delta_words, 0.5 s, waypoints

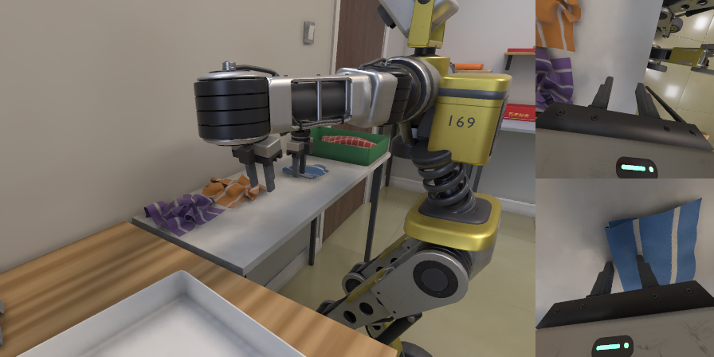R 116 396 1115, 0 100 0, 55 0 83, 40. L -11 290 732, 15 97 19, 79 0 -61, 40. Base. Camera 413, 0 35 94, 100 -1 0

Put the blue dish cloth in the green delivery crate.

R right 3 down 5 away 5 tipaway 0 close 15 B500500500
